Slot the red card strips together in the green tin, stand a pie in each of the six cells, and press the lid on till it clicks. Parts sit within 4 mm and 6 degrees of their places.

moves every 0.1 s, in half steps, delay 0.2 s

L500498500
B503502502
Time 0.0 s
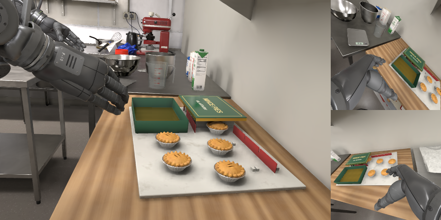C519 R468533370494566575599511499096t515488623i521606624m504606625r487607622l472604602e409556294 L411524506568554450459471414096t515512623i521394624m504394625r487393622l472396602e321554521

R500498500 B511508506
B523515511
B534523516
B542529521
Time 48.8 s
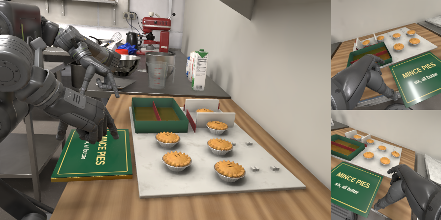C519 R464561376493591542599500517072t516488623i515606624m506544574r490541565l478539559e375551338 L450561457508590458402500482072t516512623i516394624m506456575r490460566l478461560e438544545

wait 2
B500501502
B501504511
B501508525
B502513540
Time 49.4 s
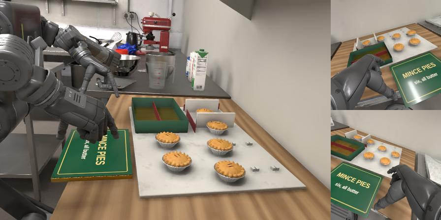C519 R464560376493591542598500518072t516488623i515606624m506544574r490541565l478539559e375551338 L450560457508590458402500482072t516512623i516394624m506456575r490460566l478461560e438544545

L502500507500500500500 B502517552
B503521562
B503523569
B503524573
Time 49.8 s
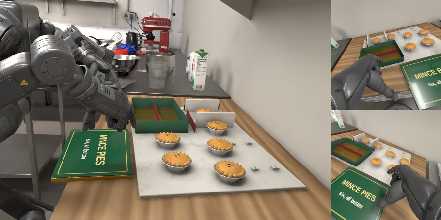C519 R474560395487591541595500530072t516488623i515606624m506544574r490541565l478539559e388551344 L450560473513591460405500469072t516512623i516394624m506456575r490460566l478461560e429544557

L500498500 B502524574
B502523570
B502521564
B502518556
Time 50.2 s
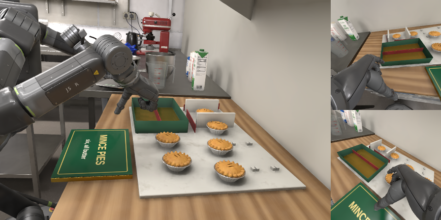C519 R486560429479591537587500550072t516488623i515606624m506544574r490541565l478539559e413551361 L445560501521591463414500449072t516512623i516394624m506456575r490460566l478461560e407544577

B502515545
B502510531
B501505516
hold
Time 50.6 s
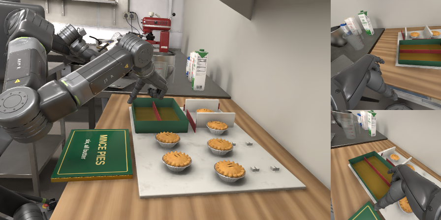C519 R489560454473591533578500563072t516488623i515606624m506544574r490541565l478539559e429551377 L438560519527591467423500437072t516512623i516394624m506456575r490460566l478461560e387544589

hold
hold
hold
hold
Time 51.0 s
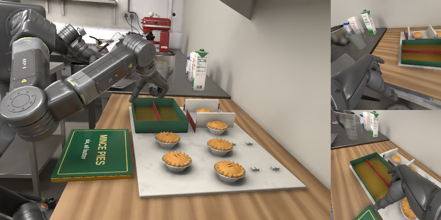C519 R490560456473591533577500564072t516488623i515606624m506544574r490541565l478539559e431551380 L437560520527591468424500435072t516512623i516394624m506456575r490460566l478461560e383544591

hold
hold
hold
hold
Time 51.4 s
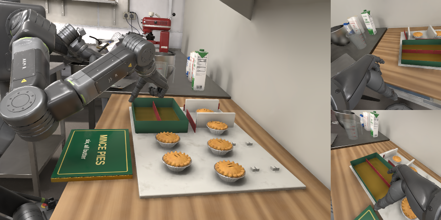C519 R489560457473591533577500564072t516488623i515606624m506544574r490541565l478539559e431551380 L437560520527591468424500435072t516512623i516394624m506456575r490460566l478461560e383544591

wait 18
L514492518500508500500
L529482534500518500500
L542474549500526500500
L551470557500530500500
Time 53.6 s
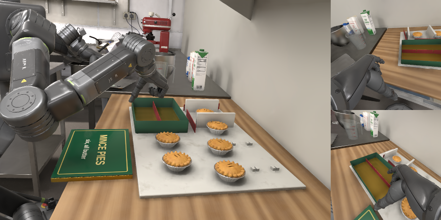C519 R489560457473591533577500564072t516488623i515606624m506544574r490541565l478539559e431551380 L437560520527591467423500436072t516512623i516394624m506456575r490460566l478461560e382543592

L557466562500532500500
L557464562500534500500e470462533
L557464562499534499500
L558464564499534499500
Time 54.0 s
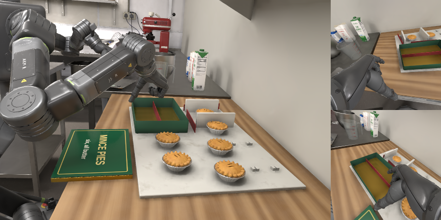C519 R489560457473591533577500564072t516488623i515606624m506544574r490541565l478539559e431551380 L446555530520591463412500452072t516512623i516394624m506456575r490460566l478461560e374538600

L555466561499532499500
L551468557501530499500
L542474546501526499500
L530480533500518497500
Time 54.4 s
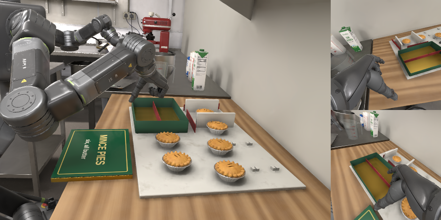C519 R489560457473591533577500564072t516488623i515606624m506544574r490541565l478539559e431551380 L460547544509591459403499477072t516512623i516394624m506456575r490460566l478461560e372531604

L515490519500510500500
hold
hold
hold
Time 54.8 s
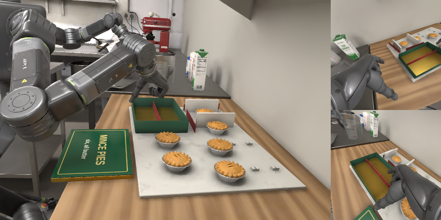C519 R490560457473591533577500564072t516488623i515606624m506544574r490541565l478539559e431551380 L467543551503591458400500491072t516512623i516394624m506456575r490460566l478461560e374528603

hold
hold
L497500500
hold
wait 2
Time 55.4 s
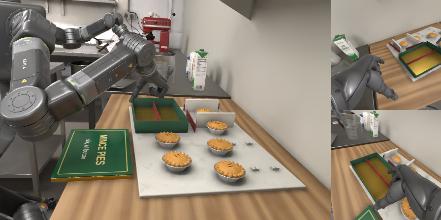C519 R489560457473591533577500564072t516488623i515606624m506544574r490541565l478539559e431551380 L466543551503591458400500491072t516512623i516394624m506456575r490460566l478461560e374528603

hold
Ri501500500m500500501
Ri503500500m500501513
Ri506500501m499516537
Ri507501501m499546547
Rm501558534
Rm502541511
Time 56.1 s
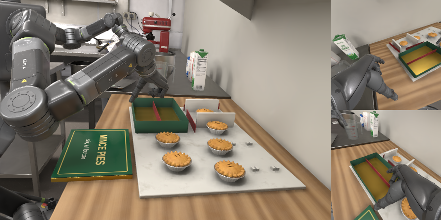C519 R489560457473591533577500564076t516488623i520606624m505551603r490541565l478539559e431551380 L466543551503591458400500491072t516512623i516394624m506456575r490460566l478461560e374528603

Rm501522500
Rm500508499
hold
hold
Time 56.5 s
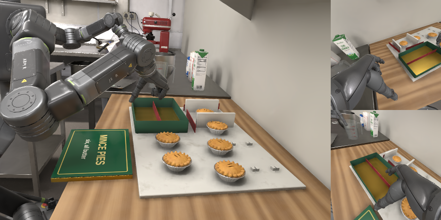C519 R489560457473591533577500564096t515488623i523604625m506604625r490541565l478539559e431551380 L466543551503591458400500491072t516512623i516394624m506456575r490460566l478461560e374528603

hold
R515500513491506498500t500505501i501494500m500494500
R531504528484514497500t500510501i501489500m500488500
R547506540477520495500t499513501i500488500m500488500
R555508544473522494500t499513500i500488500m500488500
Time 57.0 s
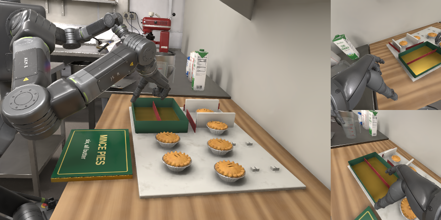C519 R492561458475592530579502562095t516491624i524600626m506602625r490541565l478539559e433550380 L466543551503591458400500491072t516512623i516394624m506456575r490460566l478461560e374528603

R556508545471524496500t500512500i500487500m500488500
R555508547473524494500t500512500i500487500m500488500
R556508545471526493500t500513500i500488500m500488500
R557508544471526493500t500511500i500488500m500488500e585308567
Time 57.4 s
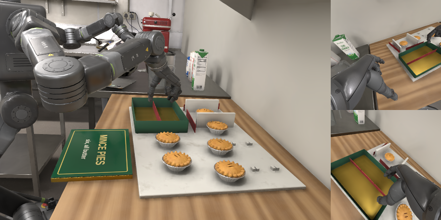C519 R503563467480597515588510547062t515507624i524583625m506586625r490541565l478539559e449533381 L466543551503591458400500491072t516512623i516394624m506456575r490460566l478461560e374528603

R556508543471524493500t500510500i500488500m500488500e577326602
R555510547473522494500t500509500i500488500m500488500e567372620
R556508545473524494500t500510500i500495500m500489500
R552510544474524493500t500510500i500496500m500495500
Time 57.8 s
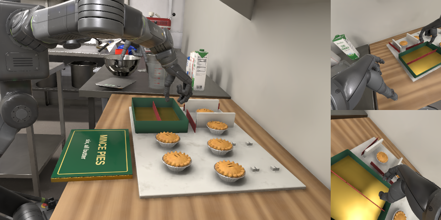C519 R516566475486599498595514529033t515521625i524568625m506570625r490541565l478539559e467497395 L466543551503591458400500491072t516512623i516394624m506456575r490460566l478461560e374528603

R546508539478518494500t500504500i500498500m500496500
R537510531486512495500t500500499i500499500m500499500
R529512524494506497500t501506498i499496499m500495499
R525514520499502499500t500502500i500499500m500499500
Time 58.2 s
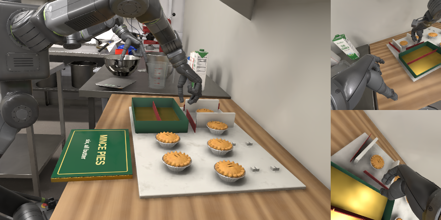C519 R527568483488598483598515512017t515530625i524562625m506562625r490541565l478539559e477482421 L467543552503591458400499491072t516512623i516394624m506456575r490460566l478461560e374528603

R516508512t500505499i500497499m500498499
Rt501510497i499495498m500496498r500500497l501500498
Rt500499501i500501501m500502501r500500501l501500500
Ri500503501m500503501
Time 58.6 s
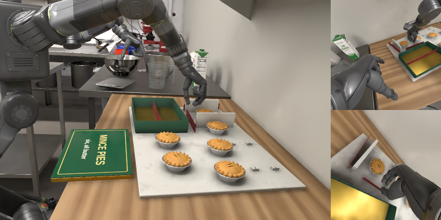C519 R532571486488597481598514510010t515535623i524559625m506559625r490541565l478539559e480483430 L467543551503591458400499491072t516512623i516394624m506456575r490460566l478461560e375528603

Rr500500502
Rl500500501
R496496499
R494496497
hold
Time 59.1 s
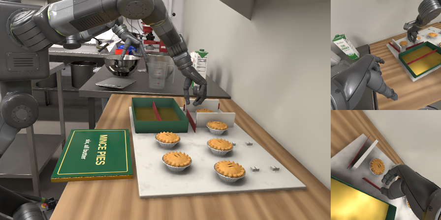C519 R532571486488598481598514510013t515533625i523561625m506561625r490541566l479539559e480483430 L466543551503591458400500491072t516512623i516394624m506456575r490460566l478461560e374528603

hold
R497496500
hold
hold
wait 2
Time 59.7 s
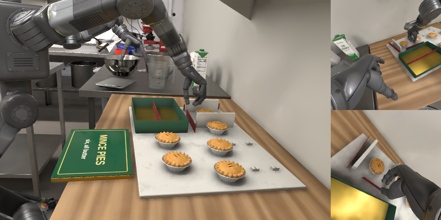C519 R531571486488598481598514510014t515533625i523561625m506561625r490541566l479539560e479483430 L467543551503591458400499491072t516512623i516394624m506456575r490460566l478461560e374528603

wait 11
R497518500
R499538501
R499548499
R500544500
R499538499
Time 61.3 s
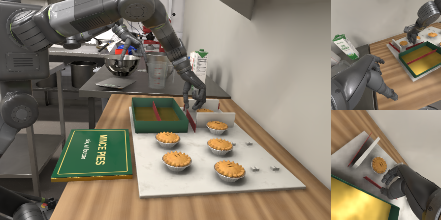C519 R531576486488597481598514510014t515533625i523561625m506561625r490541566l479539560e480485431 L466543551503591458400499491072t516512623i516394624m506456575r490460566l478461560e374528603

R497530500
R497518500
hold
hold
